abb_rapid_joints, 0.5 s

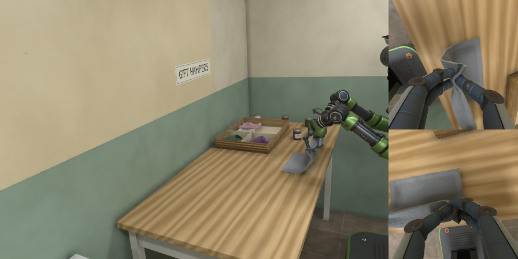R joints -17 -12 138 32 -86 114, 429 -70 913, 42 3 -91, -10 -99 -9, 0, tips 0 -8 144, 12 6 147, -12 9 146. L joints -7 -16 142 13 -72 167, 428 148 912, 24 -9 -97, 90 -36 26, 0, tips 0 11 145, 12 -6 146, -12 -6 147. Torso joints 568. Base. Camera 237 1667 1500, 46 -84 -29, -88 -46 -8
T_ROB_R: MoveAbsJ [-16.5,-11.7,138.5,31.8,-86.3,114.2], vmax, fine, tool0;
T_ROB_R: g_MoveTo 0.0;
T_ROB_R: Set_thumb [0.0,-8.0,144.1];
T_ROB_R: Set_index [11.5,6.0,147.1];
T_ROB_R: Set_middle [-11.5,9.4,146.0];
T_ROB_L: MoveAbsJ [-6.7,-16.0,142.1,12.8,-72.5,166.8], vmax, fine, tool0;
T_ROB_L: g_MoveTo 0.0;
T_ROB_L: Set_thumb [0.0,10.9,144.8];
T_ROB_L: Set_index [11.5,-5.7,145.5];
T_ROB_L: Set_middle [-11.5,-6.4,147.0];
Set_torso [567.7];
Set_base [0.0,0.0,0.0];

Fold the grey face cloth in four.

T_ROB_R: MoveAbsJ [-14.9,-2.3,128.5,33.2,-94.2,115.4], vmax, fine, tool0;
T_ROB_R: Set_thumb [0.0,6.4,137.0];
T_ROB_R: Set_index [11.5,-8.2,140.2];
T_ROB_R: Set_middle [-11.5,-1.5,140.7];
T_ROB_L: MoveAbsJ [-6.8,-12.5,135.5,11.0,-70.9,168.0], vmax, fine, tool0;
T_ROB_L: Set_thumb [0.0,-3.4,138.1];
T_ROB_L: Set_index [11.5,3.8,141.2];
T_ROB_L: Set_middle [-11.5,7.5,140.3];
Set_base [0.0,-0.1,0.0];
